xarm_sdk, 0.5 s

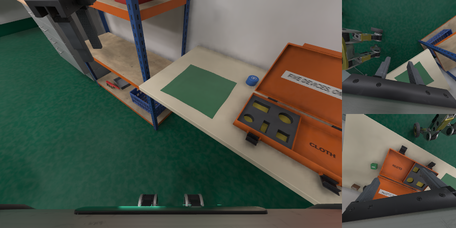R 209 -534 304, 0 0 -100, 0 100 0, 110. L 392 175 326, 0 0 -100, 100 0 0, 46. Base. Head 0 54. Camera 113 0 466, 59 0 -81, 0 -100 0
right.set_servo_cartesian([208.9, -534.2, 303.6, -180.0, -0.1, -180.0])
right.set_gripper_position(850)
left.set_servo_cartesian([392.3, 174.8, 325.9, -180.0, -0.1, 90.1])
left.set_gripper_position(355)
base.move(0.0, 0.0, 0.0)
head.move(-0.1, 53.9)

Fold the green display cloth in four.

right.set_servo_cartesian([207.8, -534.2, 304.0, -180.0, 0.0, -180.0])
left.set_servo_cartesian([392.3, 174.7, 326.0, -179.9, -0.2, 90.1])
base.move(7.7, 0.2, 8.4)
